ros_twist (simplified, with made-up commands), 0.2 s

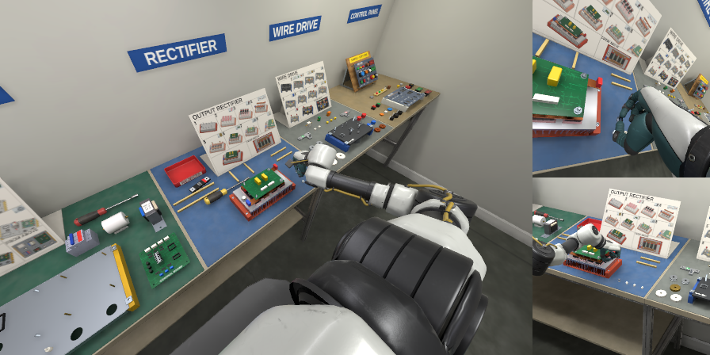R 408 -520 98, 8 -3 -100, 90 -42 8, 1, tips 18 34 107, 19 56 108, 7 44 67, -10 42 59, -21 40 54. Base. Head -39 48. Camera 51 -56 698, 52 -42 -75, -63 -77 0

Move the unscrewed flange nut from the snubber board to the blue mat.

twist: {linear: {x: -0.021, y: -0.243, z: -0.054}, angular: {x: -0.01, y: -0.01, z: -0.67}}
gripper: {position: 0.000}
thumb: {thumb_x: 0.000, thumb_y: 0.000, thumb_z: 0.000}
index: {index_x: 0.000, index_y: 0.000, index_z: 0.000}
middle: {middle_x: 0.000, middle_y: 0.000, middle_z: 0.000}
ring: {ring_x: 0.000, ring_y: 0.000, ring_z: 0.000}
little: {little_x: 0.000, little_y: 0.000, little_z: 0.000}
cmd_vel: {linear: {x: 0.000, y: 0.000}, angular: {z: 0.00}}
head: {pan: 0.00, tilt: 0.00}
